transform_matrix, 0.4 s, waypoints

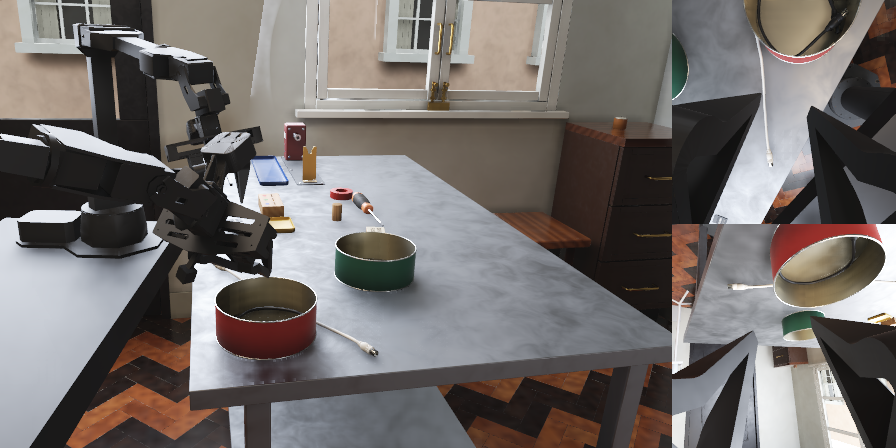R 416 -62 160, 42 59 -69, -85 52 -8, 41. L 353 167 177, 25 -20 -95, -91 -37 -16, 36. Camera 490 -732 447, 4 95 -32, 100 -3 4
right matrix: -0.312 -0.851 0.422 0.416 -0.619 0.519 0.590 -0.062 -0.721 -0.077 -0.689 0.160; gripper: 0.041
left matrix: 0.319 -0.914 0.249 0.353 -0.907 -0.371 -0.199 0.167 0.275 -0.163 -0.948 0.177; gripper: 0.036

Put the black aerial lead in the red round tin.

done
